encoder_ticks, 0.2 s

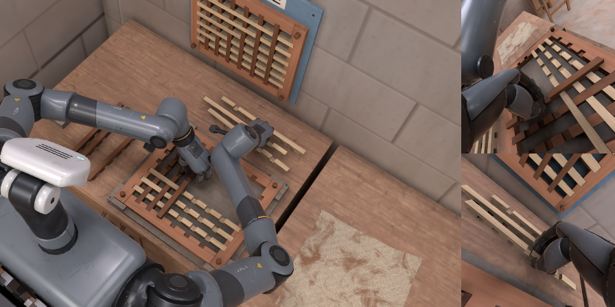R joints 47 29 -65 80 17 -62 70, 668 -44 895, 6 -1 -100, 100 1 6, 13, tips 17 32 124, 25 63 124, 6 61 124, -13 40 65. L joints 44 48 -61 114 73 -61 -24, 465 27 918, 0 11 -99, -1 99 11, 7, tips 17 -35 123, 25 -59 124, 6 -59 124, -14 -43 56. Torso joints 738. Base. Camera -75 -387 2264, 43 24 -87, 59 -81 7
2586,2373,1314,2964,2243,1347,2842,13,17,32,124,25,63,124,6,61,124,-13,40,65,2549,2597,1352,3346,2873,1357,1777,7,17,-35,123,25,-59,124,6,-59,124,-14,-43,56,738,0,0,2048

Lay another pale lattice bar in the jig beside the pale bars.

2585,2372,1314,2961,2246,1348,2841,12,16,32,123,25,63,124,6,60,124,-13,40,64,2549,2590,1352,3333,2885,1356,1771,0,23,-71,105,23,-40,115,6,-42,114,-13,-43,56,738,0,0,2048
